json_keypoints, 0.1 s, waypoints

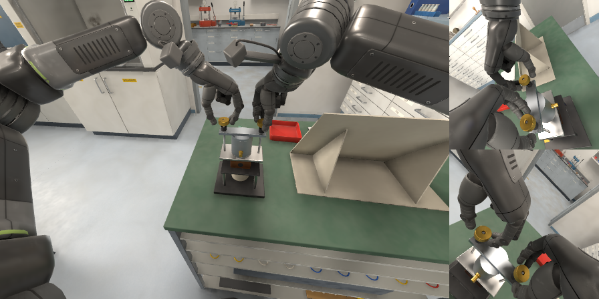R 489 51 237, -2 -1 -100, 92 39 -2, 30, tips 15 24 124, 25 69 126, 7 70 125, -10 42 56, -22 42 51. L 473 152 238, 0 -1 -100, -46 89 0, 30, tips 14 -24 124, 23 -70 126, 6 -69 126, -11 -43 56, -22 -41 51. Base. Head 18 37. Camera 117 28 463, 71 24 -66, 30 -95 -2
{"right": {"points": [492.0, 52.0, 357.4, 466.2, 41.7, 238.0, 512.2, 61.1, 236.8], "thumb": [15.1, 24.1, 124.4], "index": [24.7, 68.5, 126.0], "middle": [6.6, 69.7, 125.0], "ring": [-9.9, 42.1, 56.2], "little": [-21.7, 41.7, 51.1]}, "left": {"points": [473.7, 152.5, 357.6, 461.7, 174.1, 237.5, 484.6, 129.3, 237.7], "thumb": [14.3, -24.0, 124.4], "index": [23.5, -69.7, 125.7], "middle": [6.4, -69.0, 125.7], "ring": [-10.5, -43.3, 55.5], "little": [-21.8, -41.4, 50.7]}, "base": [0.0, 0.0, 0.000], "head": [0.308, 0.640]}

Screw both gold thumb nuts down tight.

{"right": {"points": [492.1, 50.6, 357.4, 481.7, 26.4, 237.5, 497.8, 75.4, 237.4], "thumb": [15.2, 23.5, 124.4], "index": [23.7, 70.2, 124.9], "middle": [6.6, 70.0, 125.1], "ring": [-9.9, 40.2, 62.5], "little": [-20.9, 39.1, 58.2]}, "left": {"points": [473.7, 151.7, 357.6, 448.1, 156.2, 237.7, 497.2, 143.8, 237.5], "thumb": [14.5, -24.1, 124.5], "index": [23.5, -69.9, 125.7], "middle": [6.4, -70.6, 125.6], "ring": [-10.4, -41.1, 62.9], "little": [-21.5, -39.7, 56.3]}, "base": [0.4, -0.1, 0.000], "head": [0.302, 0.635]}
